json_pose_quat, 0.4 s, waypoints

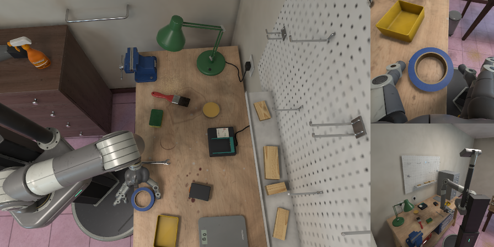R 298 212 28, 54 -49 -68, -65 -76 3, 133, tips 0 -79 176, 30 122 159, 0 78 178, -30 122 159. Camera 537 329 1281, -25 23 -94, 74 67 -4
{"arm": {"position": [0.298, 0.212, 0.028], "rotation": [0.153, 0.862, -0.311, 0.369], "gripper": 0.133, "thumb": [0.000, -0.079, 0.176], "index": [0.030, 0.122, 0.159], "middle": [0.000, 0.078, 0.178], "ring": [-0.030, 0.122, 0.159]}}

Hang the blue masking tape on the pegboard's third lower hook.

{"arm": {"position": [0.298, 0.211, 0.025], "rotation": [0.153, 0.863, -0.310, 0.368], "gripper": 0.134, "index": [0.030, 0.126, 0.156], "middle": [0.000, 0.077, 0.178], "ring": [-0.030, 0.126, 0.156]}}
